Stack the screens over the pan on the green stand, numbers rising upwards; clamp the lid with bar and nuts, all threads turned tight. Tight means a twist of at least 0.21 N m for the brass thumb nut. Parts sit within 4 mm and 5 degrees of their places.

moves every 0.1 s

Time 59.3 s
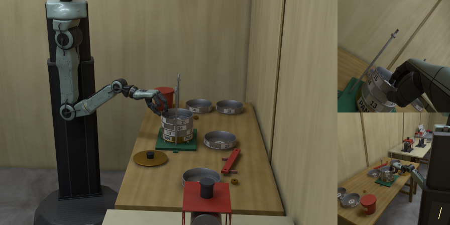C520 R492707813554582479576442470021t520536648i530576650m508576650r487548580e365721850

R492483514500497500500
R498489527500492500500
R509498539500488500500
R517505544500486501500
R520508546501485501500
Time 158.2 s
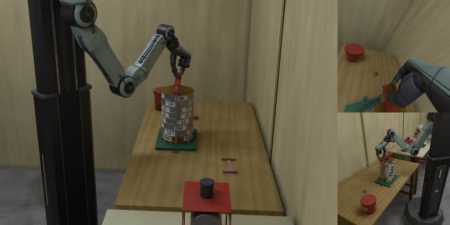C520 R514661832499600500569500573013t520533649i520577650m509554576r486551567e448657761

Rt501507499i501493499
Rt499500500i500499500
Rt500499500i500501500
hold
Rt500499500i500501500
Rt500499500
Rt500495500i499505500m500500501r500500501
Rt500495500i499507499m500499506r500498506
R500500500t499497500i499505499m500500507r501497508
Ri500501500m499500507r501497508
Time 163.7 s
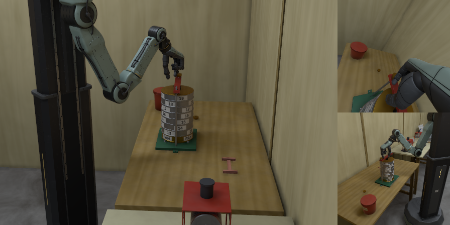C520 R504662825501600500569499572019t520528649i520581650m508552590r487548580e441662755

R503501518i499505500
R511500513i499505500
R514500507i499507501
R515500501i499507501
R518500494i498508501
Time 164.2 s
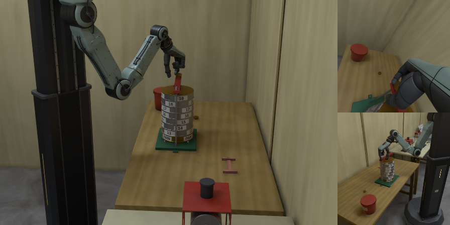C520 R507662832500600500568500574020t520528649i522582650m508552590r487548580e444660759

R520500486i497507501
R517501481
R508501482i499495500
R498500485i499494499
R491499489i501495499
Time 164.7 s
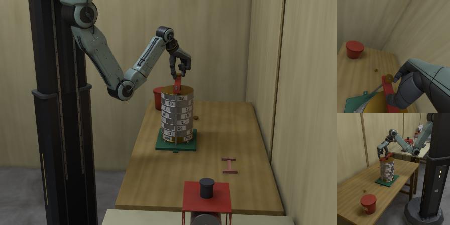C520 R513662824500600500569500573023t520528649i519589651m508552590r487548580e446660756

R488500491i501496499
R487501496i501495500
R484500504i501495500
R482500511
R484501517
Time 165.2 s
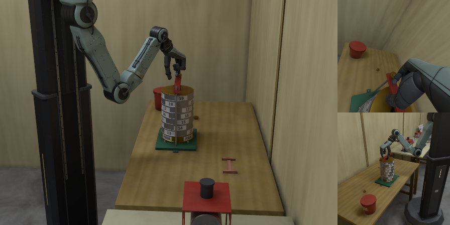C520 R506662823501600500569499572019t520528649i520580650m508552590r487548580e441662754

R492502519
R502501517i499504500
R510501513
R514500508i499506501
R514500502i498508501
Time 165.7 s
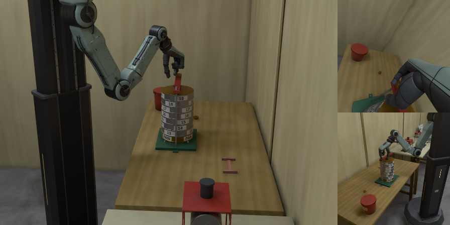C520 R506662831500600500568500573018t520528649i521579649m508552590r487548580e443660759

R512500497i497509502
R511500494i497510501
Ri497505500
Ri498499499
Ri499495500
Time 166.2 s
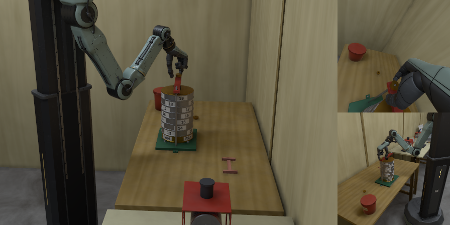C520 R510662830500600500568500573026t520528649i518594650m508552590r487548580e445660759

Ri500492500
Ri500489499
Ri500487499
Ri501486498
R502500496i501485498
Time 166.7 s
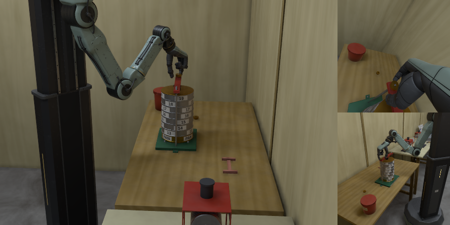C520 R510662831500600500568500573025t520528649i519592651m508552590r487548580e445660759

R505500494i501484498
R507500489i501484498
R508501483i501484497
R503501481i502483497
R496500483i502483497
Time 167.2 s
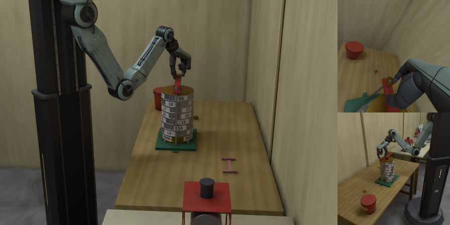C520 R514663826500600500569500573022t519528649i519586650m508552590r487548580e446660757

R490499486
R485500489
R482500497
R484499505i499507502
R486500511i498511502
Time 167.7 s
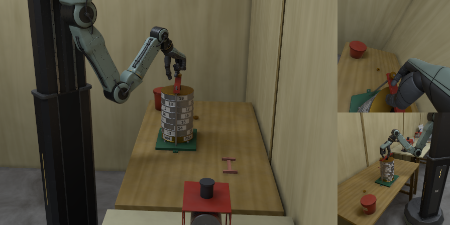C520 R506662823500600500569500573016t520528649i521574648m508552590r487548580e442662754

R489501514i499510502
R495500515i499507501
R504500516i499507501
R511500512i499507501
R515501508i498510501
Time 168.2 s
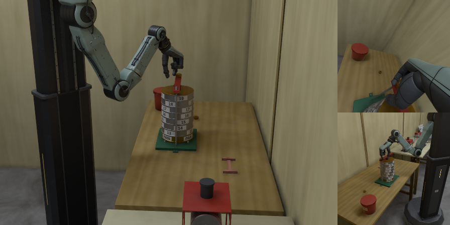C520 R505662830500600500568500573018t520528649i521579649m508552590r487548580e442661758

R515501502i498511501
R513500497i497514502
R511500495i496517502
R511500495i495519502
Ri494520502
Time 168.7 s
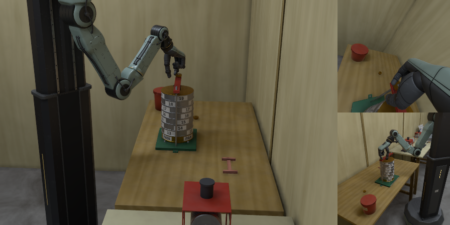C520 R506662831500600500567500574017t520528649i522576648m508552590r487548580e444660759

Ri494522502
Ri493523502
R502500496500499499500t500497500i492528501
R493501496500495499500i491530501
R500501501500492500500i492527500
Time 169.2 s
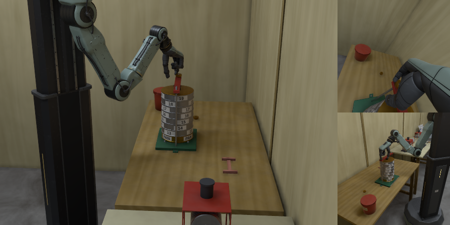C520 R504662830500600500562500578031t519525649i518599651m508552590r487548580e443661758

R514501508500490500500
R522500507500490500500i500492500
R523499502500490500500i502482500
R515499498501493500500i502482500
hold
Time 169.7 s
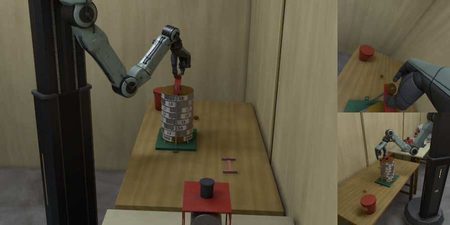C520 R514662832500600500549500587027t520525649i519591650m508552590r487548580e451657759

Ri501495500
R500500500
hold
Ri500497500
Rt500504500i500494500
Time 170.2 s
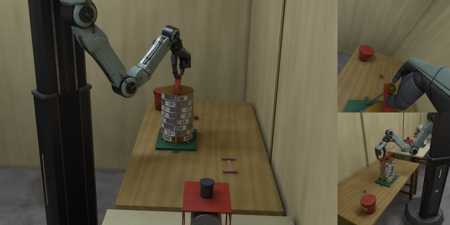C520 R514663832500600501549500587025t519525649i520587651m508552590r487548580e451657759

Rt500505500i501493500
Rt500505500i501493500
Rt500505500i501493500
Rt500505500i501493500
Rt500505500i500498499
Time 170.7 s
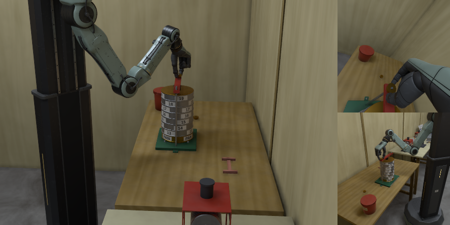C520 R514662832500600501549499587015t520531649i521579651m508552590r487548580e451657759

Rt500509498i501488497m500500499r500500499
Rt502522493i504476492m500500496r500500497
Rt503533488i506465486r500500496
Rt503533488m500500496
R499500500499506500500t503533488i506465485m500500496r500500497
R499501501499513500500i505465485m500500496r500500497
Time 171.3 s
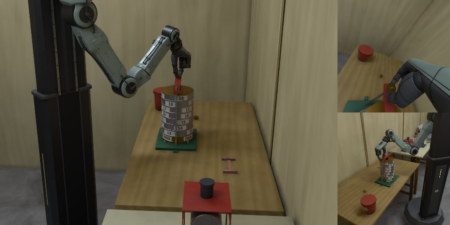C520 R514663832500600500553500585011t519534648i521577650m508552584r487548575e450657759

R500501500499516500500t504533488m500500496r500500497
R500501499500517500500t506530490i506469488m500500496r500501497
R501501499500518500500t508525492i505474491m500500496r500501497
R501501499499518500500t509524493i504476492m500500496r500501497
R500501498499518500500t510528491i505473490m500501497r500501497
